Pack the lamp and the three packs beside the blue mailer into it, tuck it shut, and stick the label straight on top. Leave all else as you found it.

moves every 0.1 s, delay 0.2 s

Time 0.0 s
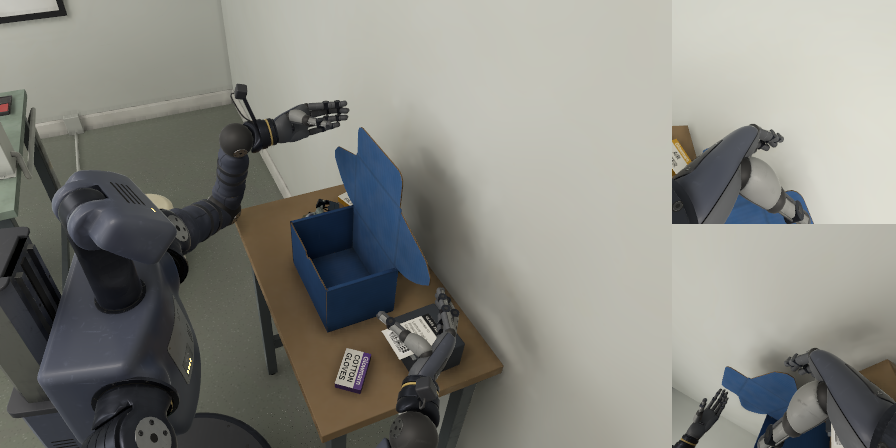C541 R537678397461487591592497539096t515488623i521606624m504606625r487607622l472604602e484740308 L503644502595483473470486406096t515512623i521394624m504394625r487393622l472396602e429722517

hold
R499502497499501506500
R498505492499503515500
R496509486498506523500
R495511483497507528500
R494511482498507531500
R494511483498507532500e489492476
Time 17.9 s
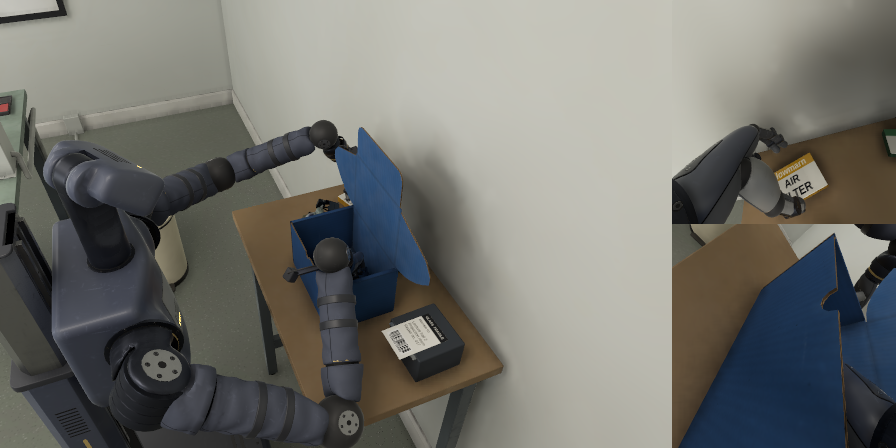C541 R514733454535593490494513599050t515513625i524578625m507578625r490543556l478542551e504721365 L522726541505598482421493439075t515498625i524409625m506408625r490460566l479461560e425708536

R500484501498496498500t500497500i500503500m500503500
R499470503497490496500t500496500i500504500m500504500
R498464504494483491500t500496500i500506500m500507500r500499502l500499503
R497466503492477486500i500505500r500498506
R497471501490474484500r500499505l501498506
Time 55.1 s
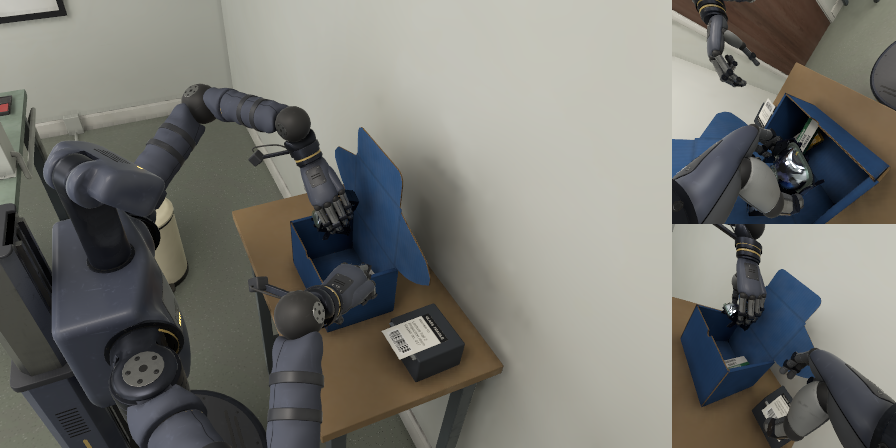C541 R510685406521593531550462578065t515506625i524586625m507587625r490540566l479539559e484681298 L500692473529593525470484594066t514493624i521413625m505413625r488413622l472417609e423654535

L500540500e501515505
L500540499e502515504
L499538500
L499535500
L499529500t501478498
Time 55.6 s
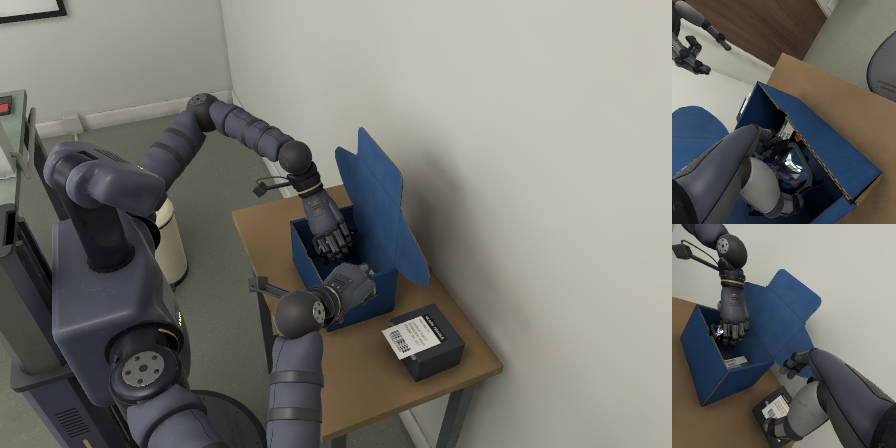C541 R510685406520593531550463578065t515506625i524586625m507587625r490540566l479539559e484681298 L500713473528593525470484594066t514493624i521413625m504413625r488413622l472417609e423662537

L500524500
L500517499
L500512499
L499506500
L499502500
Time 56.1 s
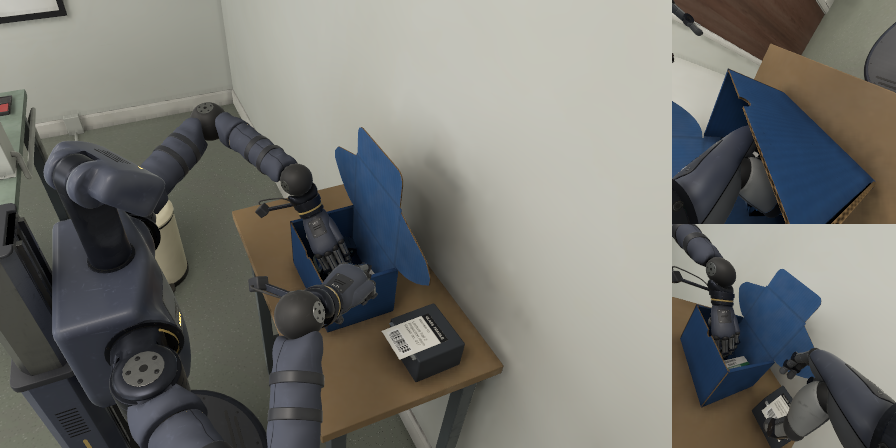C541 R510685406521593531550462578065t515506625i524586625m507587625r490540566l479539559e484681298 L500727473528593525470484594066t515493624i521413625m504413625r488413622l472417609e424669538

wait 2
L500500500t500489500i500507500m500503500r500502500
L500499500t500499500i501500500m500500501r501500500
L500500500t500501500i500498500m500498500r500498500l500498500
Lt500502500i500497500m500497500r500497500l500497500
Lt500503500i500496500m500496499r500496500l500496500
Lt500508500i500493500m500493500r500492500l500491498
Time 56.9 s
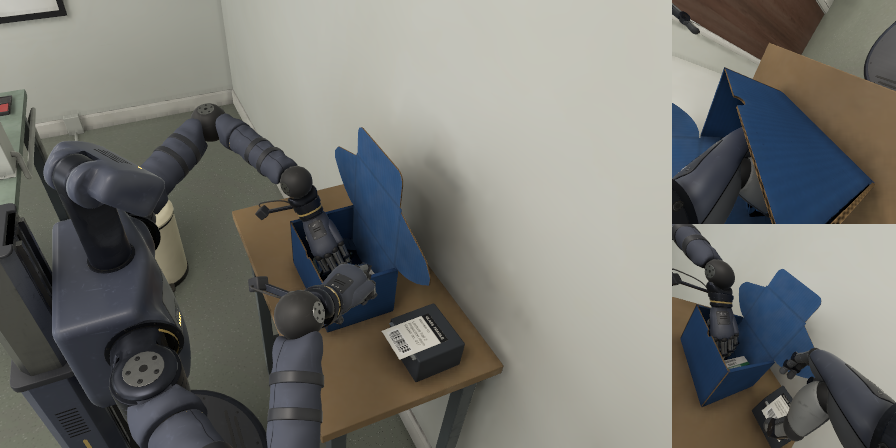C541 R510685406521593531550462578065t515506625i524586625m507587625r490540566l479539559e484681298 L500728473529593525470484594071t515496624i521411625m504411626r488411622l472415609e424669539

L500500500t500507500l500490497
Lt500504500
Ll500496499
R500498500e499496500 L500498500l500499500e500494499
R500494500e499492500 L500493500l500499500e500490499
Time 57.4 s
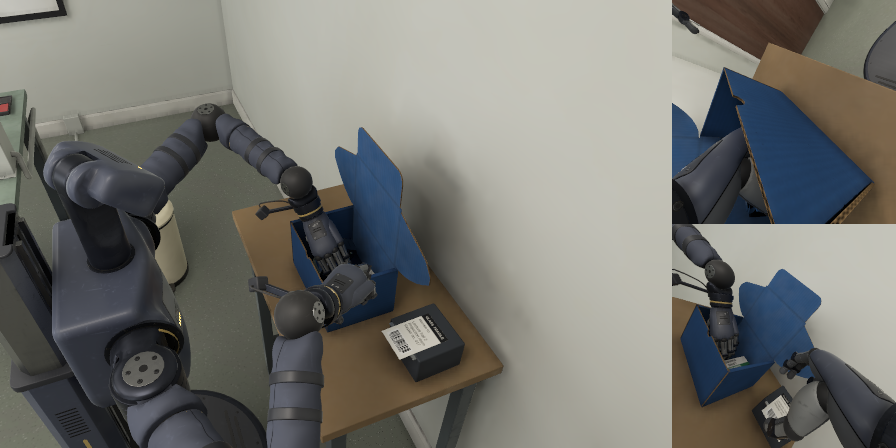C541 R510685406521593531550462578065t515506625i524586625m507587625r490540566l479539559e484681298 L500728473529593525470484594085t515503624i521404626m504404626r488404622l472403606e425669539

R500488500e500488500 L500488500e500487500
R500484500e500484500 L500484500e500484500
R499481500e501482501 L500481500e500482500
R500477500e502481501 L500477500e500480500
R500475500e502478502 L500474500e499477500
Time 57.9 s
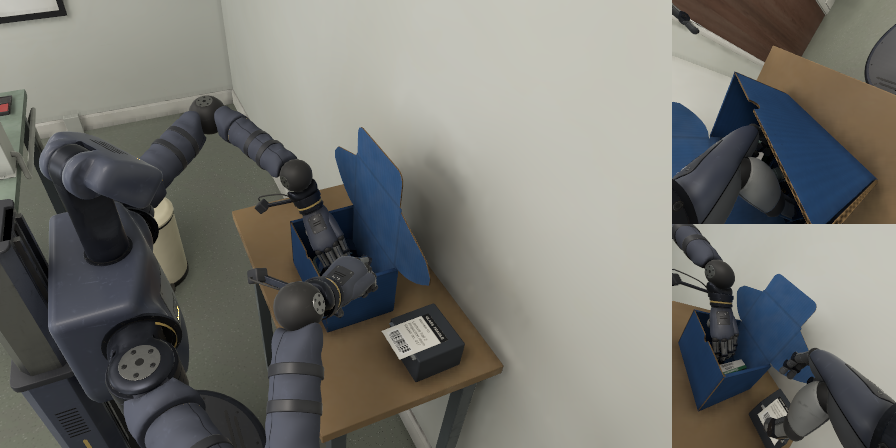C541 R510679406521593531550462578065t515506625i524586625m507587625r490540566l479539559e484676298 L500722473529593525470484594085t515503624i521404625m504404626r488404622l472403606e425664538

R500478500e500479500 L500478500e500479500
R499480500e500479500 L499480500e500480500
R499480500e500479500 L499480500e500480500
R500479500e500479500 L500479500e500479500
R500479500e500479500 L500479500e500479500
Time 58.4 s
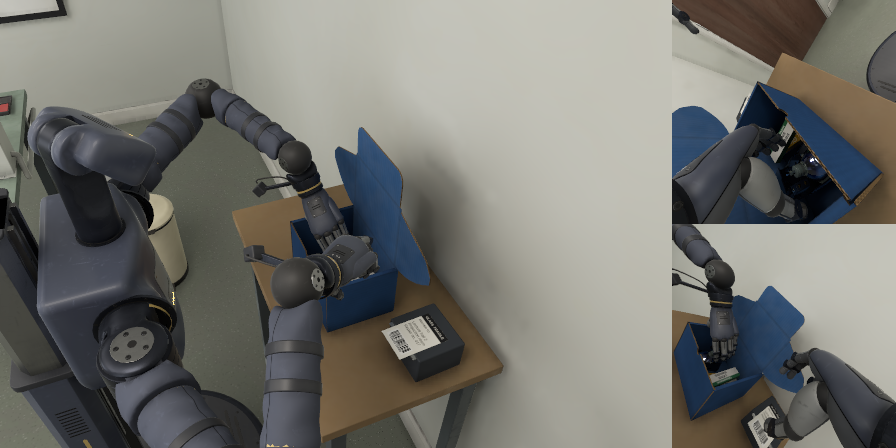C541 R510667406520593531550463578065t515506625i524586625m507587625r490540566l479539559e484665299 L500710473529593525470484594085t515503624i521404625m504404626r488404622l472403606e424653538

R500478500e500479500 L500478500e500478500
R500477500e500478500 L500478500e500478500
R500479500e500479500 L500479500e500479500
R500481500e500480500 L500481500e501480500
R500480500e500479500 L500480500e501479500
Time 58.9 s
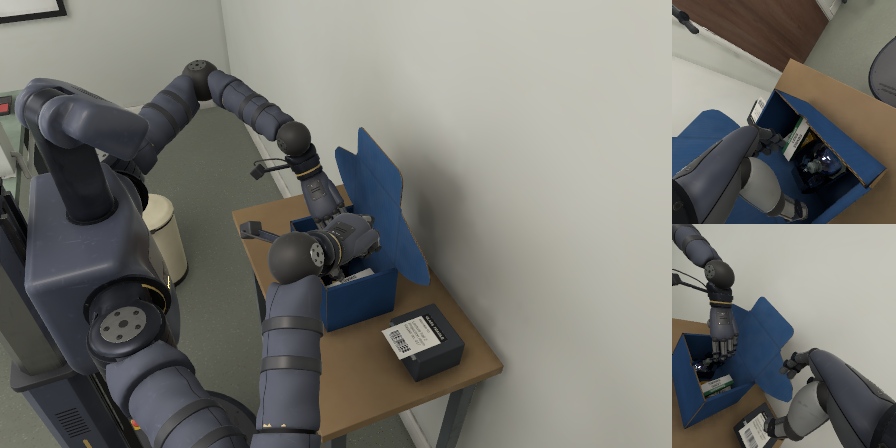C541 R510654406521593531550462578065t515506625i524586625m507587625r490540566l479539559e484651299 L500697473529593525470484594085t515503624i521404625m504404626r488404622l472403606e424639538

R500476500e500477500 L500476500e500477500
R499476500e500477500 L500476500e500477500
R499478500e500477500 L500477500e500477500
R500478500e500477500 L500477500e500477500
R500478500e499477500 L500478500e500477500
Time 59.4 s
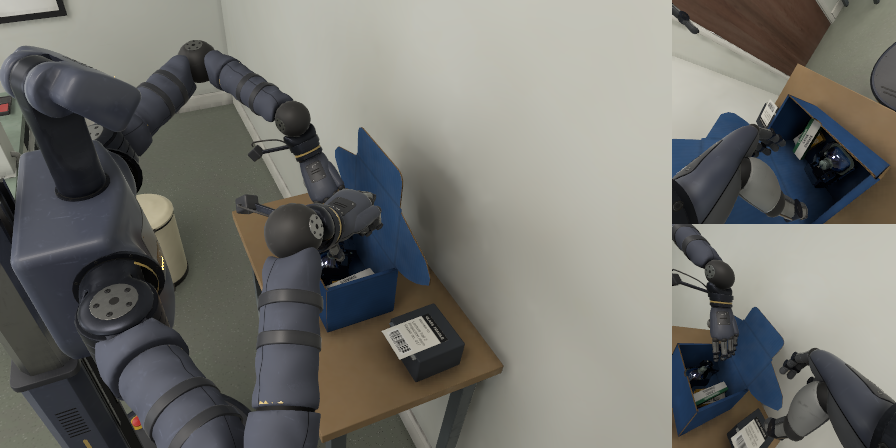C541 R510643406521593531550462578065t515506625i524586625m507587625r490540566l479539559e484642299 L500686473529593525470484594085t515503624i521404625m504404626r488404622l472403606e424629538

R500478500e500478500 L500478500e500478500
R500478500e500478500 L499479500e500479500
R500478500e500478500 L499478500e500478500
R500478500e500478500 L500478500e500478500
R500478500e500478500 L500478500e500478500
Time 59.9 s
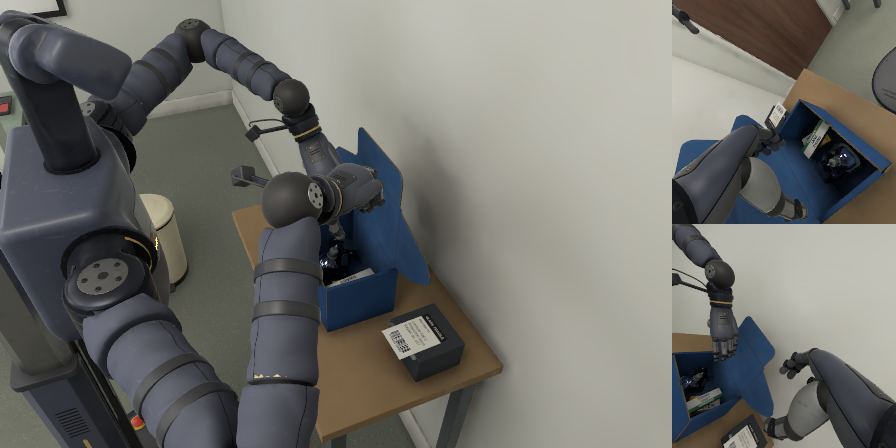C541 R510631406520593531550463578065t515506625i524586625m507587625r490540566l479539559e484630299 L500674473529593525470484594085t515503624i521404625m504404626r488404622l472403606e424617538

R500480500e499479499 L500480500e501479500
R500484500e498479498 L500484500e501480500
R499489500e498485498 L500489500e500484500
R499494500e499492499 L500494500e500492500
Le500499500
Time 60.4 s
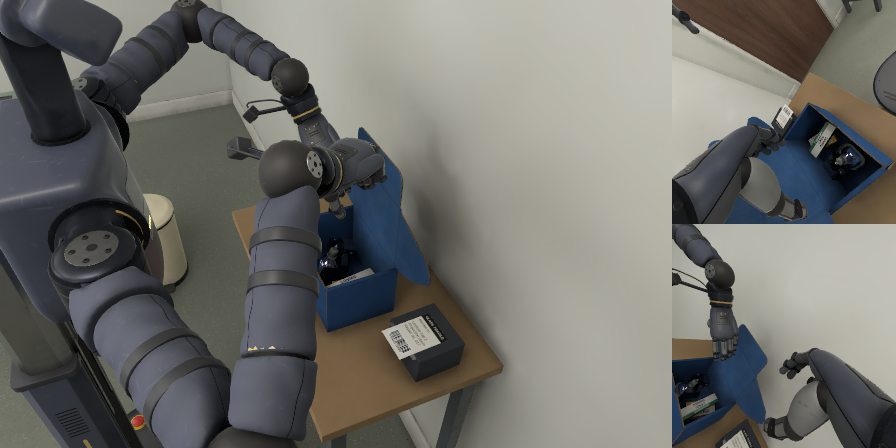C541 R510620406521593531550462578065t515506625i524586625m507587625r490540566l479539559e484616298 L500664473529593525470484594085t515503624i521404625m504404626r488404622l472403606e425604538

hold
R501499500
hold
hold
R502500503504503509500t500506500i500493500m500493500 L500499513498507495500t500493500i500506500m500506500r499505500l500506502
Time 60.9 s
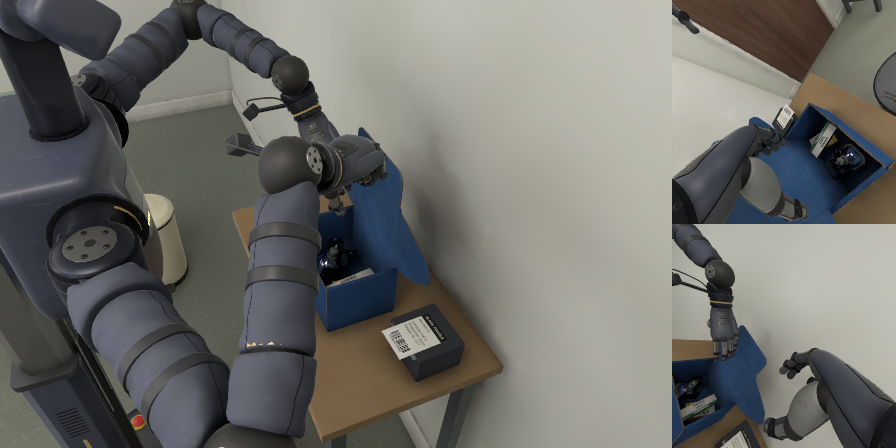C541 R510620406520593531550463578065t515506625i524586625m507587625r490540566l479539559e484616298 L500663473529593525470484594085t515503624i521404625m504404626r488404622l472403606e425604538

R504501506508506518500t500511500i500488500m500488500 L501499527496514490500t500488500i500512500m500511500r499511500l501511503
R505502509510507523500t500511500i500488500m500488500 L502500537495518487500t500488500i500511500m500512500r500511500l500512502
R506502511512508526500t500510500i500495500m500495500 L502501540495519486500t500489500i500511500m500512500r500511500l500509500
R507503511513509528500t500503500i500497500m500496500 L502501540495520487500t500489500i500512500m500512500r500511500l499506499
R508504509513510529500t500503500 L503500539495521487500t500490500i500511500m500511500r500511500l500506499
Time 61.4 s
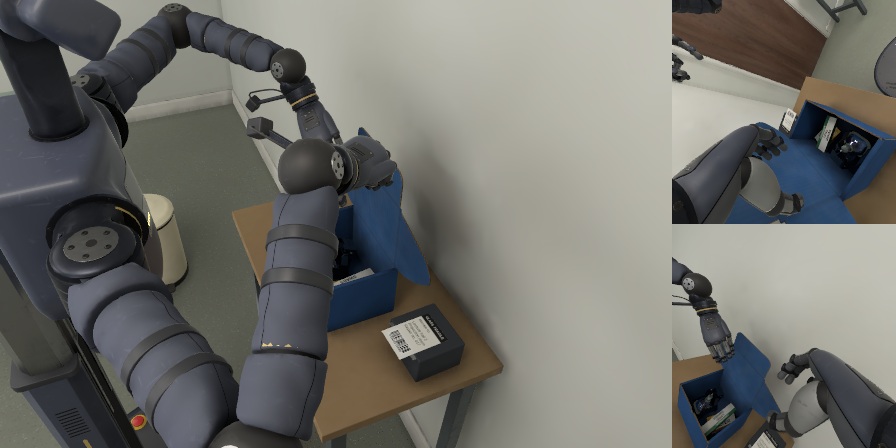C541 R511621410495589544568471567041t515518625i524574625m507575625r490540566l479539559e485618299 L501663486548587509492494600059t515490625i521417626m504417626r487416622l473419610e411614545

R507504509513510529500i500497500 L503501540495522486500t500492500i500505500m500506500r500505500l500503500
R506504510512509528500t500507499i499495500m500496499r500500498l500500498 L503503543494523485500t500497500i500503500m500503500r500504499l500503500e493517501
R506505511512509528500t500501500i499500500m499500500r499500500l500500501 L503507544493524484500t500501500
R506505511512510528500i500501500m500501500r500500501l500500501 L503510542493524483500t500496499i500505499m500502499
R505505511512510529500r500500501 L503512535493522484500t500498500i499500500m500500499e520526493
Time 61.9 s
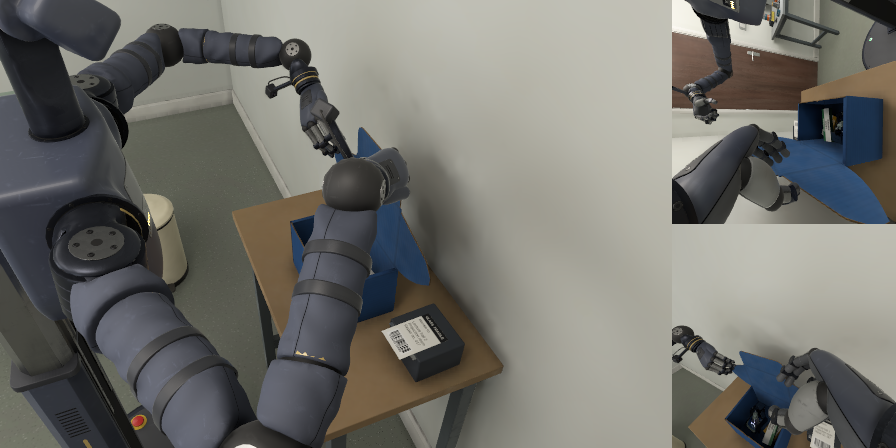C541 R513622417462564567587500549031t515524624i523570625m506571625r490540565l479539558e486621300 L504664508566571475532503595038t515480625i521427626m504428626r487427621l472425609e405625546

R505505510513509529500 L503511528494519485500t500499500i500499500e522529490
R504506510513509528500 L502510520495514487500m500499500e520526490
R504506510512509528500 L501508513496510489500e516518492
R503506510512509529500 L500505506498506494500e510508495
R503506511512508529500 Le504502498
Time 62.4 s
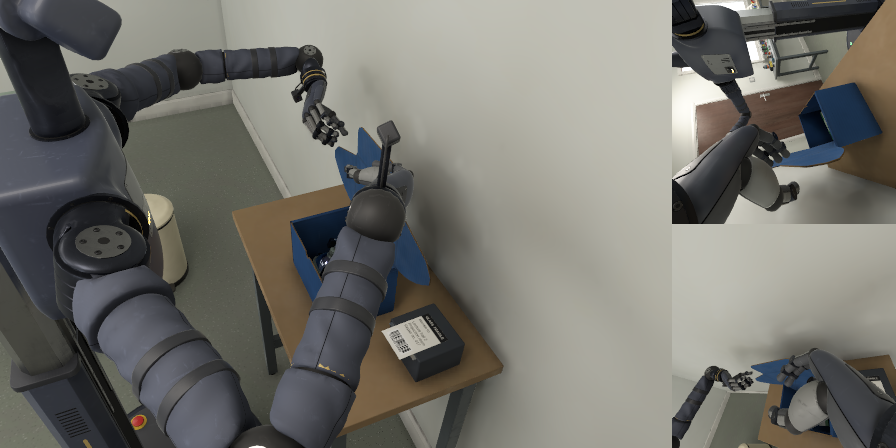C541 R516623423452526584586533539035t515521625i524572625m507573625r490540566l479539560e486625301 L505668520570549448559501581036t515479624i521428625m504428625r487427621l472425609e413636543

R503506511512508529500 L500499500501500500500
R503505510512508529500
R502505510512508529500
R502506511512507529500e503503503
R502506511512506529500e504505505
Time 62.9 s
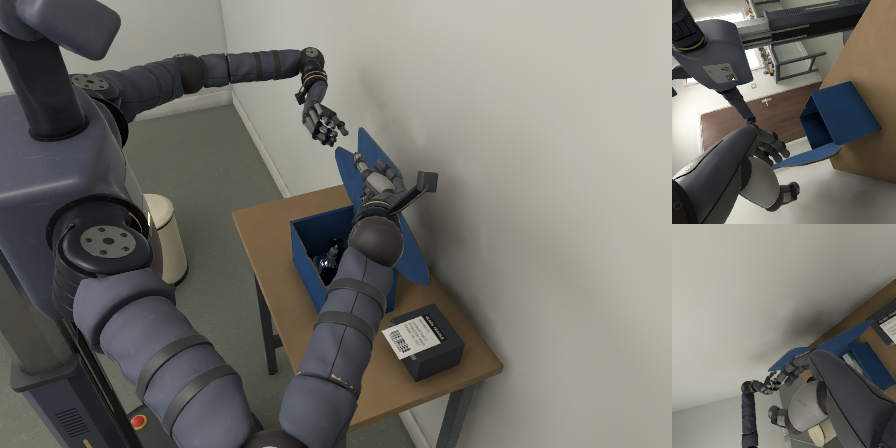C541 R518625429467477591561569539035t515521625i524572625m507573625r490540566l479539560e487630302 L505669521570547446562500579037t515479624i521428625m504428625r487427621l472425609e415638542

R502505511512506529500
R502505511513506529500
R502505511513506528500
R502505511513506529500
R502504511513506529500
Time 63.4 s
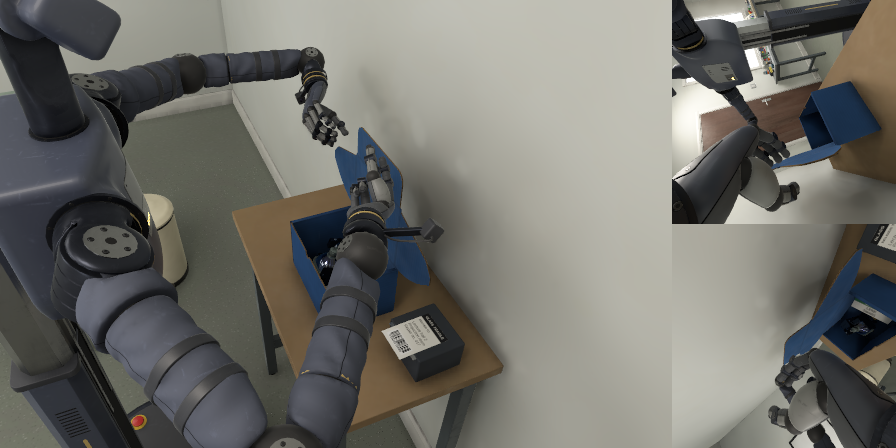C541 R521626434495447585528581552035t515521625i524572625m507573625r490540566l479539560e490633305 L505669521570547446562500579037t515479624i521428625m504428625r487427621l472425609e415638542

R501503511513505529500
R501503511513505529500
R502503510513506529500
R502503510513506528500
R501502511514505528500
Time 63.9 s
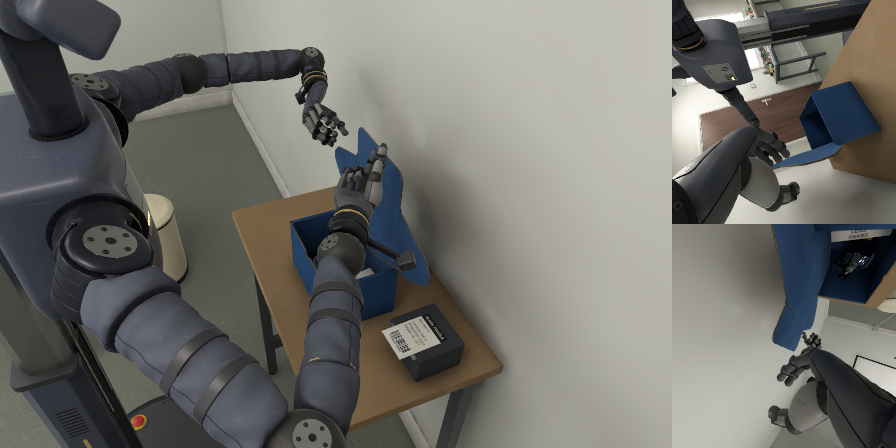C541 R524628440540437566489568572035t515521625i524572625m507573625r490540566l479539560e495637313 L505669521570547446562500579037t515479624i521428625m504428625r487427621l472425609e415638542

R501501511514505529500
R502501510514506529500
R502501510514506528500
R501501510514506528500
R501500509514506528500e507512524
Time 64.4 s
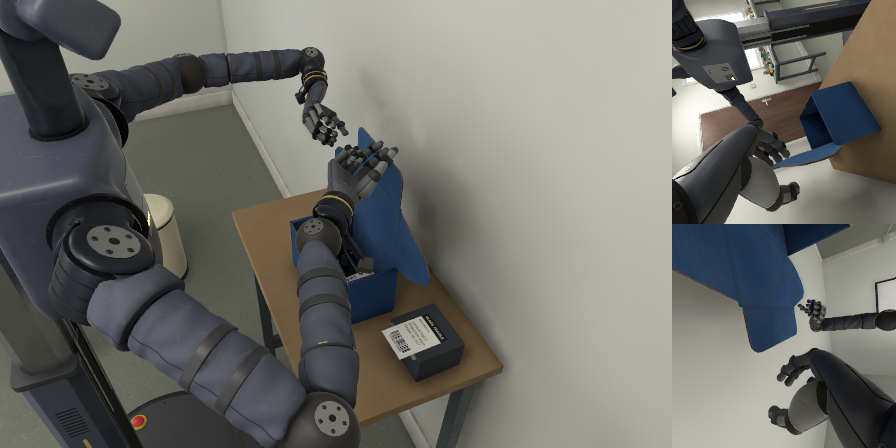C541 R526630445574451547470538587035t515521625i524572625m507573625r490540566l479539560e498644321 L505669521570547446562500579037t515479624i521428625m504428625r487427621l472425609e415638542

R502500509514506528500
R502499509514506528500
R501499508515507529500
R501499507515507528500
R501500507514507528500
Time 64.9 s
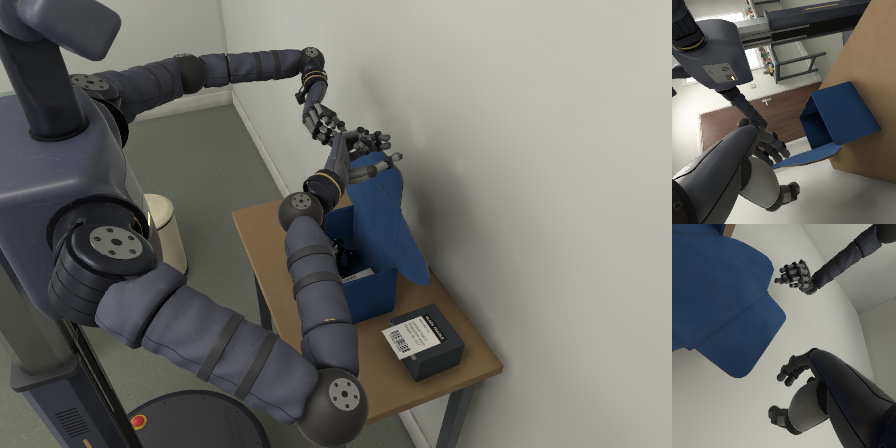C541 R528631449596491526473492596036t515521625i524572625m507573625r490540566l479539560e502653337 L505669521570547446562500579037t515479624i521428625m504428625r487427621l472425609e415638542

R502499507514508528500
R502500507514508528500
R502500507514508527500
R502499507515508527500e498507529
R502499506515508528500 L500500499
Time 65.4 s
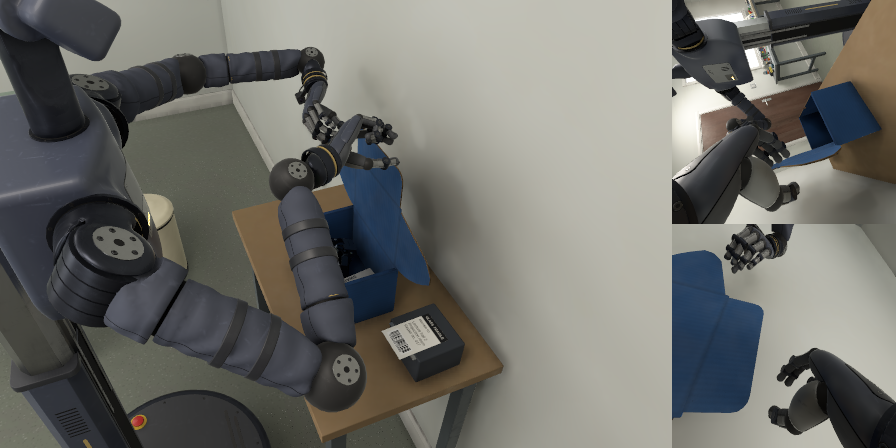C541 R529633452593532517497461592036t515521625i524572625m507573625r490540566l479539560e502659350 L505669521570547446562500579037t515479624i521428625m504428625r487427621l472425609e415638542

R502500505514509528500
R503501505514509528500
R503501506514509527500
R503501505513509527500
R503501505513509527500e498498520
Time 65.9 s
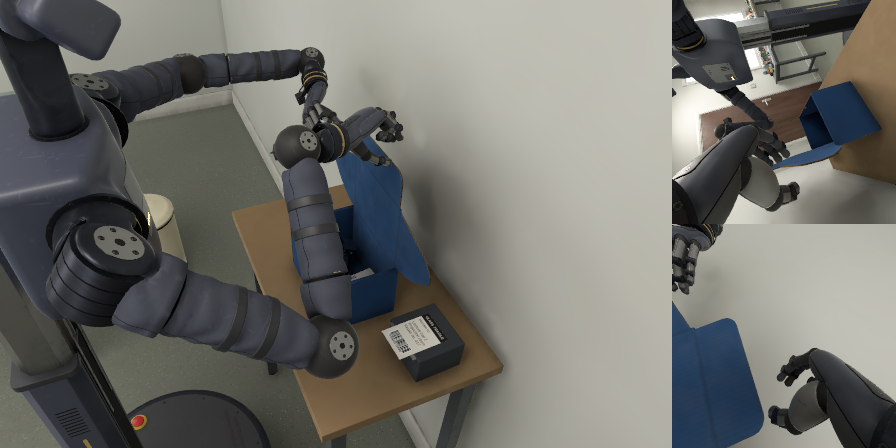C541 R529635456568571518536446576036t515521625i524572625m507573625r490540566l479539560e500663365 L505669521570547446562500579037t515479624i521428625m504428625r487427621l472425609e415638542

R503502505514510528500e506488508
R503502504514510528500e508486503
R504503503513510527500e507489501
R503503504512509525500e504493502 L500500500
R503502503511508523500e504494500
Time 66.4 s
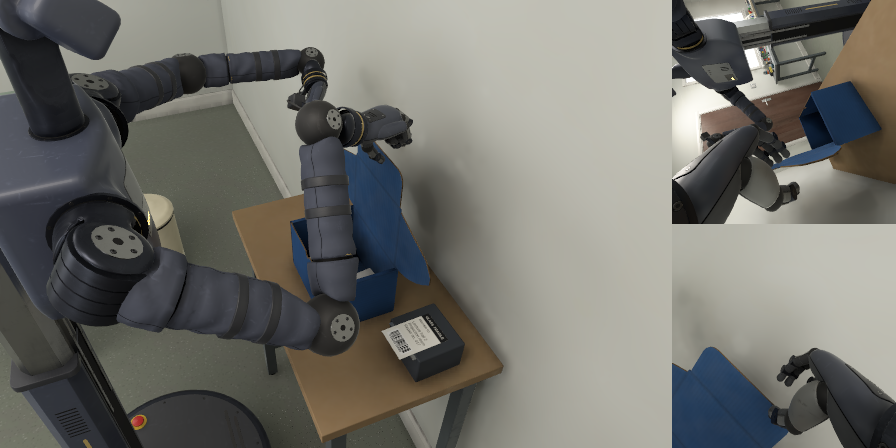C541 R529637459530590531574458553036t515521625i524572625m507573625r490540566l479539560e500661373 L505669521570547446562500579037t515479624i521428625m504428625r487427621l472425609e415638542

R502502503509507519500e502497500
R502501502507505514500e502497499
R500500501504502507500
R500500500501501502500
hold
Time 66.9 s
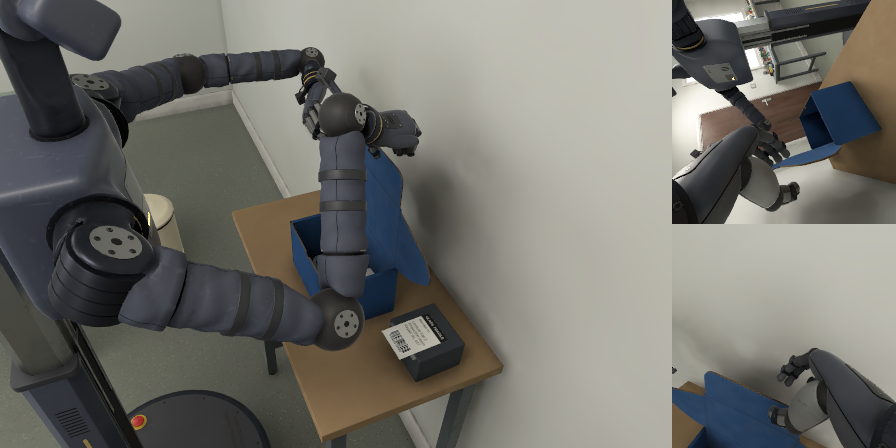C541 R530638461502589545591479537036t515521625i524572625m507573625r490540566l479539560e502658374 L505669521570547446562500579037t515479624i521428625m504428625r487427621l472425609e415638542

hold
R498510504t500506500i500495500m500495500
R496520508
R495522508t500506500i500495500m500495500
R497517507t500505500i500495500m500495500
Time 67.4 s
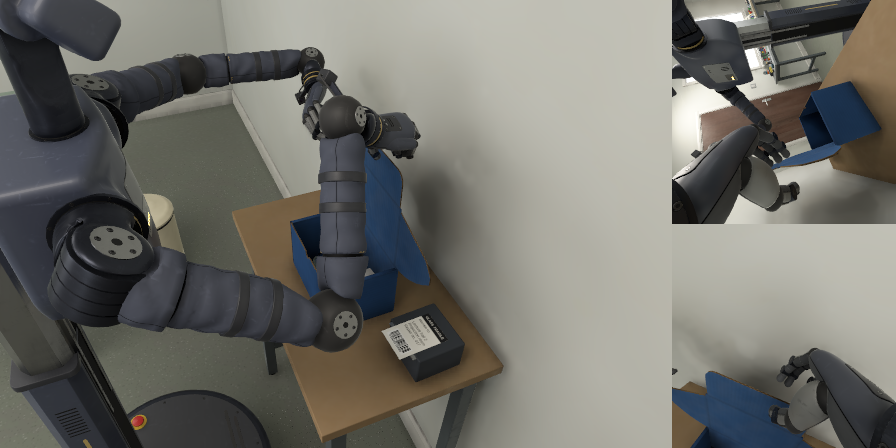C541 R529642463502589545591480536028t515526625i524568625m507569625r490540566l479539560e501661374 L505669521570547446562500579037t515479624i521428625m504428625r487427621l472425609e415638542

R498510504t500505500i500495500m500495500
R499503501t500505500i500495500m500495500
Rt500505500i500495500m500495500
Rt500505500i500495500m500495500
Rt499505500i500494500m500495500
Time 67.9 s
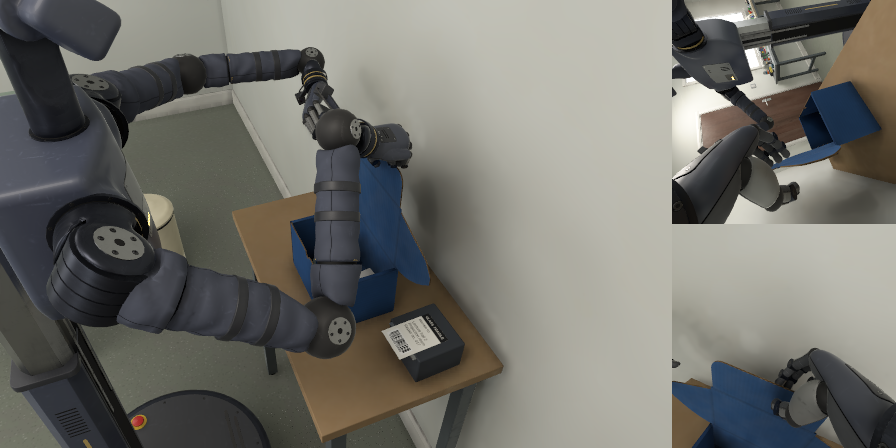C541 R528647465503589545591479536013t516533625i524561626m507562625r490540566l479539560e499663374 L505669521570547446562500579037t515479624i521428625m504428625r487427621l472425609e415638542

Rt499505500i500494500m500495500
Rt500505500i500494500m500495500
Rt500506500i500495500m500495500
Rt500503499i499497499m500499500
Rt501508497i498495498m499498499r500500499l500500499
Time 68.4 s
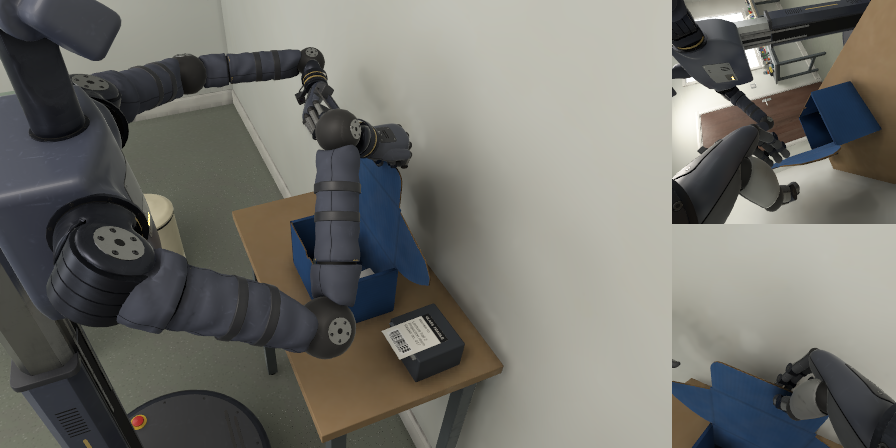C541 R528647465502589545591479536001t515538625i524555626m507554625r490540566l479539560e499663374 L505669521570547446562500579037t515479624i521428625m504428625r487427621l472425609e415638542

R500501500501500499500t501513495i498493497m499496497r500500497l500500497
R496501498503500495500t501515495i498492497m499495497l501500497
R491501496504500489500r500500497
R487503494506500484500t501513495r500500497l501501498
R484505493508500480500i498491496l501500498
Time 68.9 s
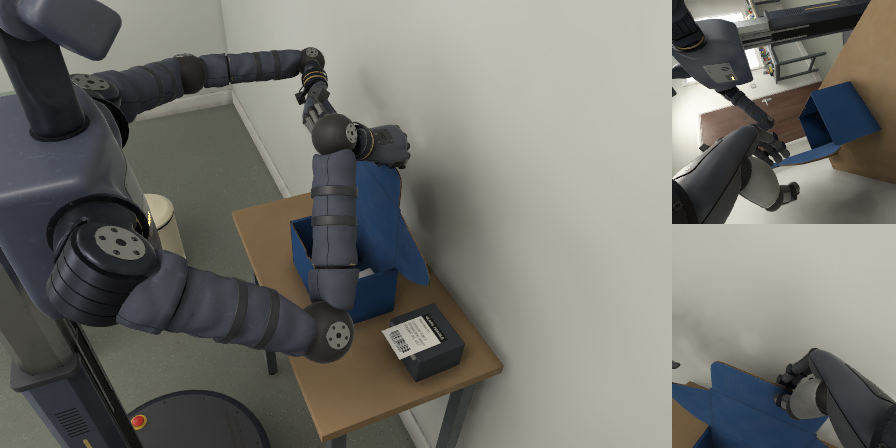C541 R527647464507588547590474536000t515540625i524554626m506553625r490540563l479539557e498665373 L505669522570547446562500579037t515479624i521428625m504428625r487427621l472425609e415638542

R481510491511500475500r500500497l500500498e479528466
R478516490512500471500r500500497l500500498e470533460
R478522490512500470500e460536460
R480528491512500471500t499509497m500494497r500501497l500501498e448540464
R486533494510500475500e444536471
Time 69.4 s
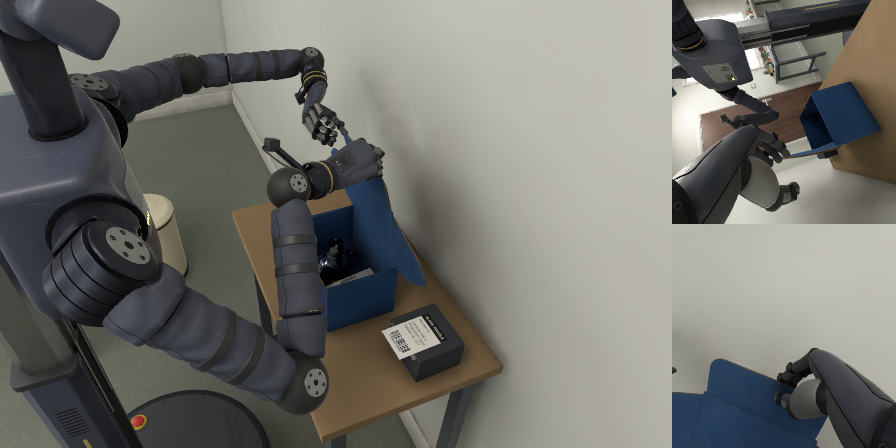C541 R518650461543566561568432526000t517543623i525557627m506555625r490540559l479540554e489677358 L504668521570547446562500579037t515479624i521428625m504428625r487427621l472425609e415638542

R493535497508500478500t499509497i497488496m500493497l500501498e447528480
R498533499507500481500r500501499e453521488
R500530500506500484500e463515495
R501526501505500487500t500511495i498492497r499502499l500501499
R502522501503500490500
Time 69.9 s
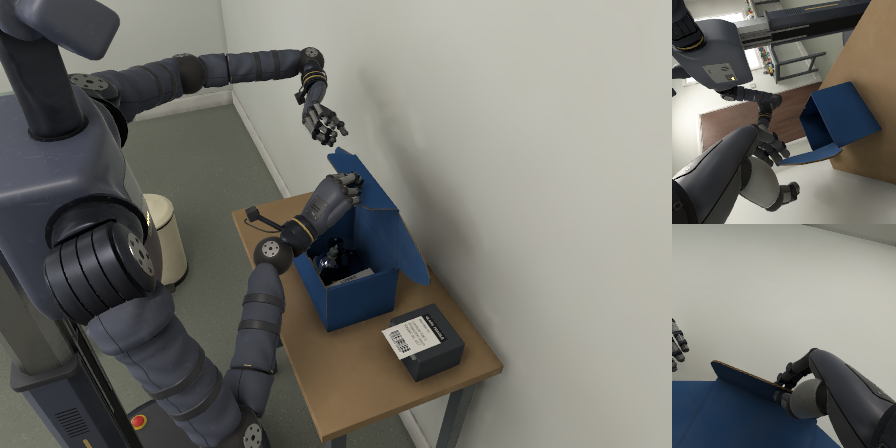C541 R512663458565528570529405511000t516543624i524556626m506557626r490541556l478541551e459695345 L505669521570547446562500579037t515479624i521428625m504428625r487427621l472425609e415638542

R503517502503500493500t501513495i499494498
R504513502502500496500e505499500
R504510502501499498500e503499500
R503507501500499499500
hold
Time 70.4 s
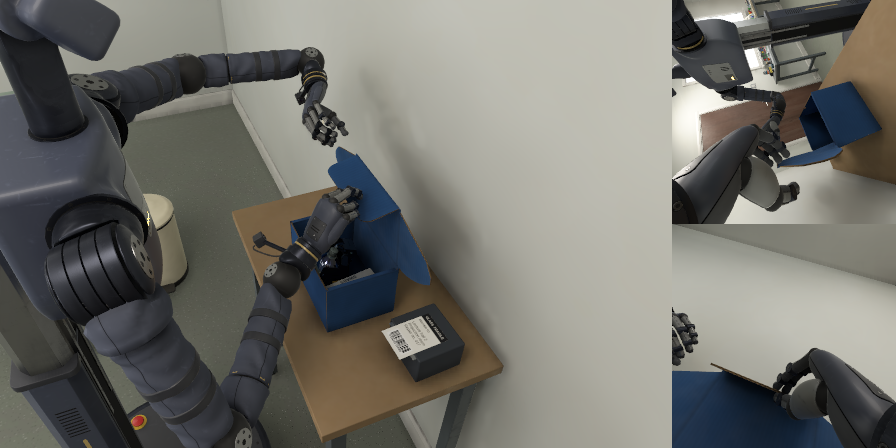C541 R513668458568516571516402506001t515541624i524555626m506558626r490543556l478542550e459695345 L505669521570547446562500579037t515479624i521428625m504428625r487427621l472425609e415638542

R502505501
Rt503513495m499490496
Rt502507498i499497499m500494498
R502504501t500501500i500499500m500499500
Rt500499500i500501500m500501500
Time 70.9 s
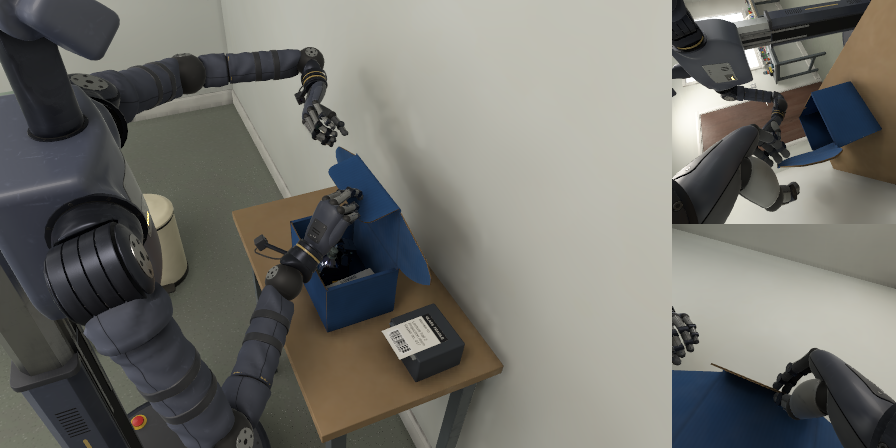C541 R513669458568514572515401506001t516541624i524556626m507559626r490543556l478542550e460694345 L504668521570547446562500579037t515479624i521428625m504428625r487427621l472425609e415638542

Rt500498500i500502500m500503500
R498502498t500496499i500503499m500503499
R492500491t500492500i500507499m500506499r500499502l500499501
R486498484t500484500i500515499m499513499r500499504l500499503
R483497480t500485500i499515498m499514498l501498506
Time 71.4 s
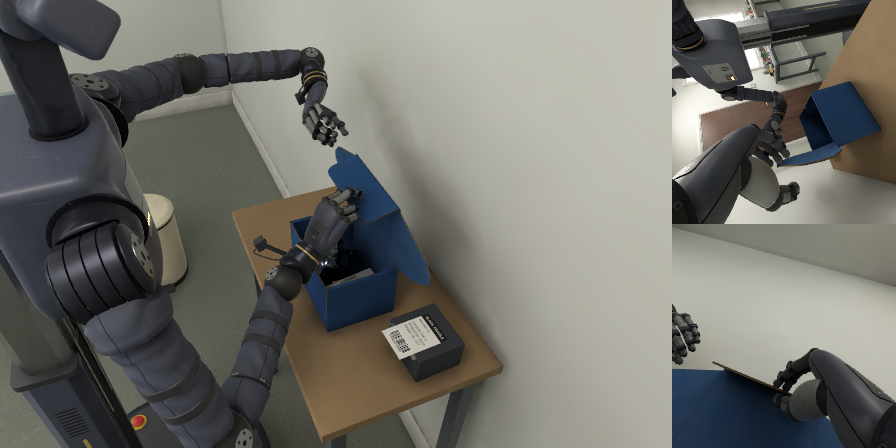C541 R512669458568515572516401506009t516538624i525561626m507564626r490543556l478542551e459695344 L505669521570547446562500579037t515479624i521428625m504428625r487427621l472425609e415638542

R487496480497499499500i498512498m499511498r500499506l501499503
R496496484489497496500r500500504l501498504
R505496486482494493500i498501499m500498500r500501503
R509497485477491490500i499497500m501494501r500500502l501499503
R511497483476489487500i499495500m501493501r500500502
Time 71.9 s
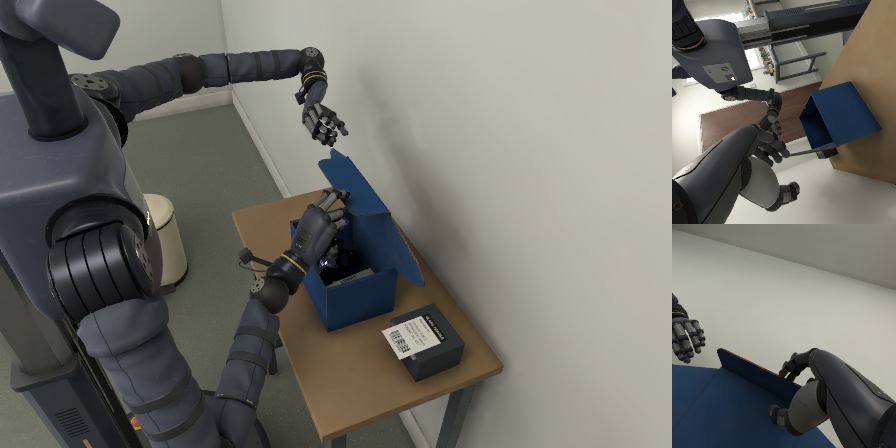C541 R507667448566523572510403522043t515522624i523580624m506579624r490541563l479539557e457691330 L505669521570547446562500579037t515479624i521428625m504428625r487427621l472425609e415638542

R512497482476487485500i500494501
R514498482476486485500i500494500m500498500r500499501l500500501
R515498483477486485500i500493500r500499501
R517498483479485484500i501493500
R519497484480484484500i501494500
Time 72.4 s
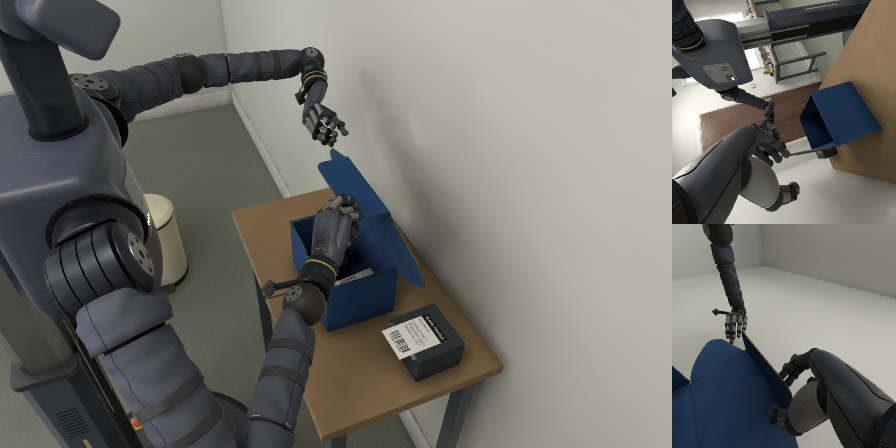C541 R512667440558538572480421558038t516521624i523576625m507573625r490541565l479538559e471674315 L505669521570547446562500579037t515479624i521428625m504428625r487427621l472425609e415638542

R522498484481483484500i501495500
R526498483483481483500i500495500
R528499483486478482500
R530498484490476482500i500499500
R530499485492475483500i500503500
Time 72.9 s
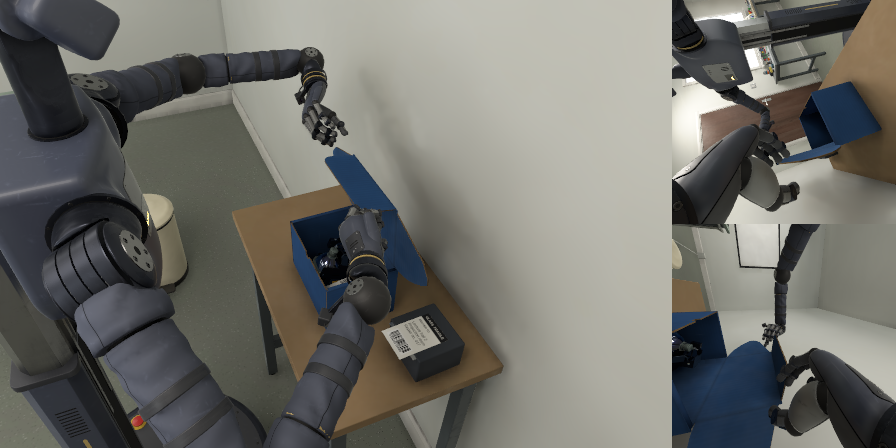C541 R524666430548547574440456567034t516522624i524570625m507573625r490540566l479538559e478665311 L504669521570547446562500579037t515479624i521428625m504428625r487427621l472425609e415638542

R530501485493475484500
R528503487494475485500
R527506489495477486500
R523508491495480488500
R518508493496484491500
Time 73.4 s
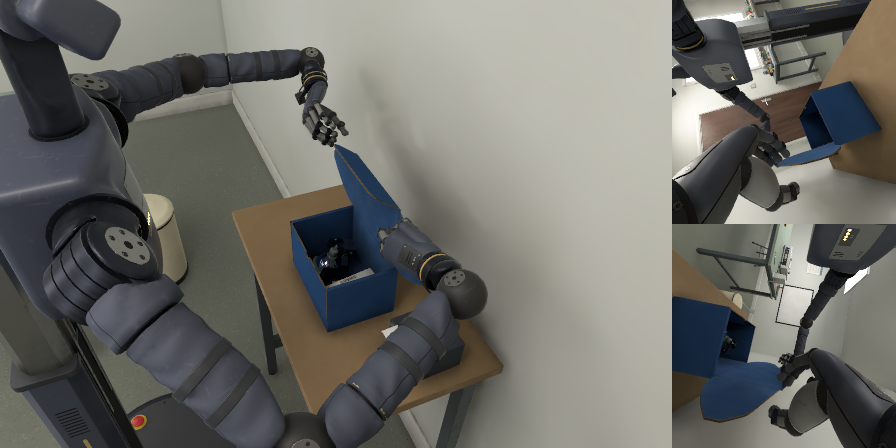C541 R539666423525545586407487534035t516522624i524572625m507573625r490540566l479538559e491661324 L505669521570547446562500579037t515479624i521428625m504428625r487427621l472425609e415638542

R512505496497489494500
R505503498
hold
hold
hold
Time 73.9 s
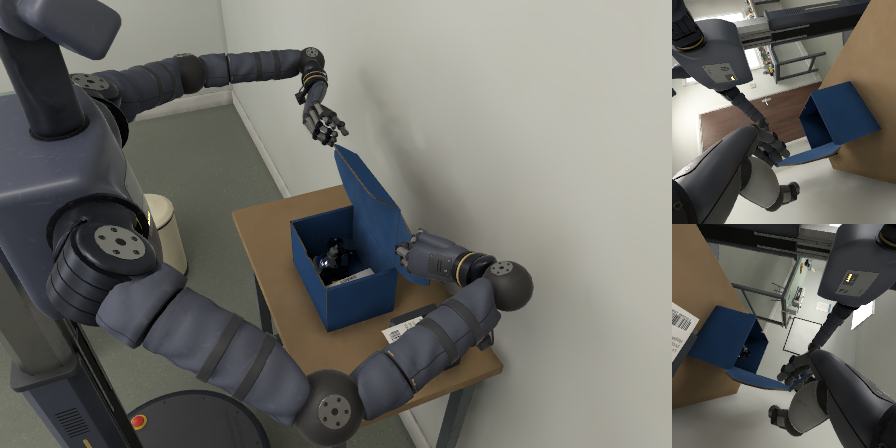C541 R545669420512547587401500514035t516522624i524572625m507573625r490540566l479538559e500655336 L505669521570547446562500579037t515479624i521428625m504428625r487427621l472425609e415638542

R497509506500500499500t499504500i500496500m500495500 L502509493t500495500i500505500m500504500r500504500l500504500e499510497
R495517512 L504517487500499500500e498518495
R494519513i500496500m500495500 L504519485t500495500i500505500m500504500r500504500l500505500e498518495
R495515510t500503500i500496500m500495500 L503515489500499499500t500496500i500505500m500504500r500504500l500505500e498514496
R497509506t500503500i500496500m500495500 L501509493t500496500i500505500m500504500r500504500l500505500e498509497
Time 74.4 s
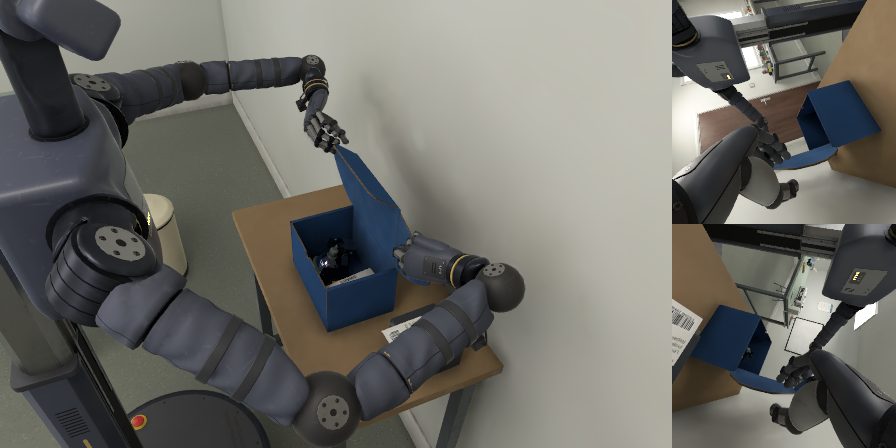C541 R544674424513547587401500514027t515525624i524568625m507568625r490540566l479538559e499658337 L506674517570547446561500579028t515474624i521433625m504431625r487431621l472429609e415644540

Ri500496500m500495500 Lt500496500i500505500m500504500r500504500l500506500
Rt500503500i500495500m500495500 Lt500496500i500505500m500504500r500504500l500506500
Rt500503500i500495500m500495500 Lt500496500i500505500m500504500r500504500l500506500
Rt500503500i500495500m500495500 Lt499496500i500506500m500504500r500504500l500506500
Rt500503500i500495500m500495500 Lt499496500i500506500m500504500r500504500l501506500
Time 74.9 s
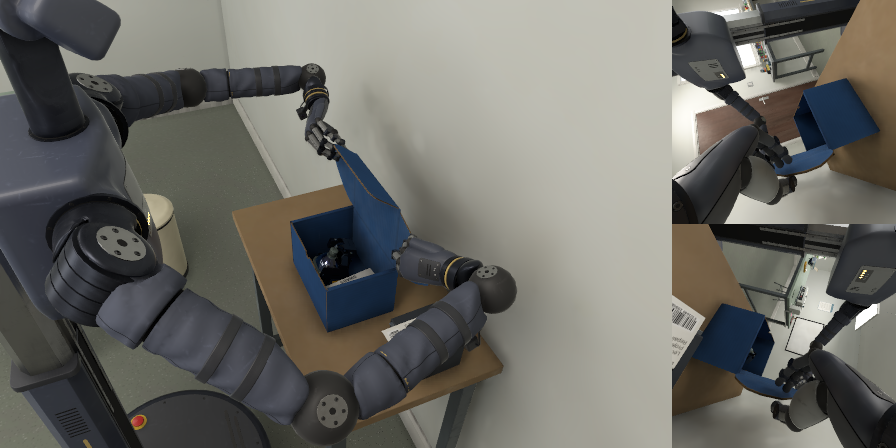C541 R543676426513547587401500514016t515529624i524561625m507560625r490540566l479538559e499659338 L506676515571546447560499580015t516468624i521440626m504438625r487437621l472438610e414646539

Rt500504500i500495500m500495500 Lt500495500i500506500m500504501r500504500l501506500
Rt500504500i500495500m500494500 Lt500495500i500506500m500504501r500504500l500505500
Rt500501500i500495500m500499499 Lt500500499m500502500r500504500
Ri500497500m499498499 Lt501495498i499503498m500501499r500507500
R500500500500501500500t500505499i499499499m499496498 L500500499500499500500t501489496i499505497m500501498
